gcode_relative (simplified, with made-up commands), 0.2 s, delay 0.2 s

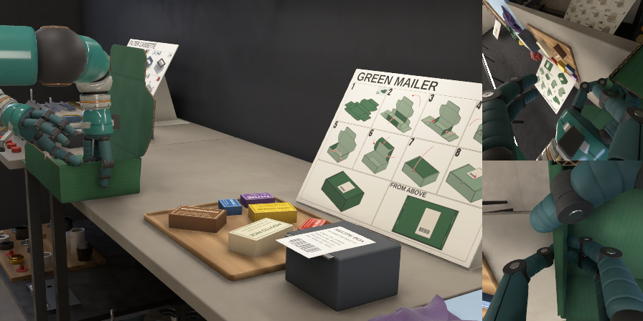R 514 -61 38, 0 -10 -100, 2 100 -10, 4, tips 0 -10 144, 12 11 145, -12 11 146. L 442 -94 120, 56 -73 -38, 37 63 -68, 77, tips 0 51 143, 12 -43 145, -12 -43 146. Base. Camera 46 -1297 385, 53 81 -23, 84 -55 1

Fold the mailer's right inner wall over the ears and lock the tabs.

T1 G91 G1 X2.4 Y-1.0 Z0.1 A-0.3 B0.0 C0.3 S0.3
T2 G91 G1 X2.5 Y-1.0 Z-1.8 A0.1 B-0.1 C0.2 S93.7
T2 M100 (thumb) 0.0 -3.8 1.0
